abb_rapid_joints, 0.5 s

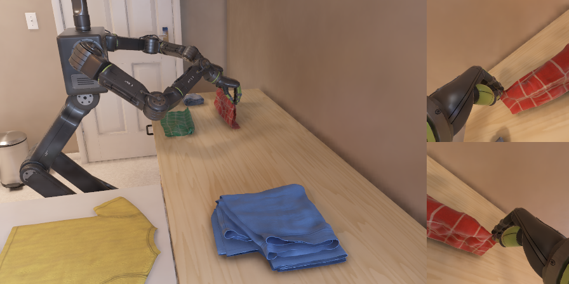R joints 52 24 -45 89 19 -74 42, 642 -143 910, 23 0 -97, 97 0 23, 0, tips 15 41 125, 22 52 126, 5 49 126, -13 47 122, -28 49 110. L joints 77 34 -85 90 34 -64 68, 636 137 908, 21 1 -98, -98 -1 -21, 0, tips 16 -48 122, 22 -56 127, 5 -38 120, -13 -47 121, -28 -49 109. Torso joints 392. Base. Camera 229 -1678 1423, 18 89 -41, 98 -21 -2
T_ROB_R: MoveAbsJ [52.3,24.5,-45.4,89.3,19.0,-73.5,42.3], vmax, fine, tool0;
T_ROB_R: g_MoveTo 0.0;
T_ROB_R: Set_thumb [14.9,40.8,124.9];
T_ROB_R: Set_index [21.5,51.7,126.0];
T_ROB_R: Set_middle [4.6,48.8,126.1];
T_ROB_R: Set_ring [-12.6,47.3,121.9];
T_ROB_R: Set_little [-28.0,49.3,109.6];
T_ROB_L: MoveAbsJ [77.4,33.9,-85.0,90.2,34.2,-64.2,68.1], vmax, fine, tool0;
T_ROB_L: g_MoveTo 0.0;
T_ROB_L: Set_thumb [15.9,-47.5,121.8];
T_ROB_L: Set_index [21.7,-56.0,127.1];
T_ROB_L: Set_middle [5.0,-37.8,120.1];
T_ROB_L: Set_ring [-12.9,-46.6,121.2];
T_ROB_L: Set_little [-28.0,-48.9,109.3];
Set_torso [392.2];
Set_base [0.0,0.0,0.0];

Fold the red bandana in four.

T_ROB_R: MoveAbsJ [44.3,27.8,-46.2,97.9,11.2,-70.5,47.9], vmax, fine, tool0;
T_ROB_R: Set_thumb [19.9,79.0,103.6];
T_ROB_R: Set_index [18.9,30.8,115.8];
T_ROB_R: Set_middle [5.0,36.4,119.1];
T_ROB_R: Set_ring [-12.6,47.2,121.9];
T_ROB_R: Set_little [-27.9,49.3,109.6];
T_ROB_L: MoveAbsJ [72.7,37.3,-87.3,98.7,22.5,-65.0,77.4], vmax, fine, tool0;
T_ROB_L: Set_thumb [20.2,-74.5,106.1];
T_ROB_L: Set_index [19.1,-30.1,115.1];
T_ROB_L: Set_middle [5.2,-36.9,119.4];
T_ROB_L: Set_ring [-12.8,-46.5,121.1];
T_ROB_L: Set_little [-27.9,-48.9,109.3];
Set_base [-0.1,-0.1,0.0];
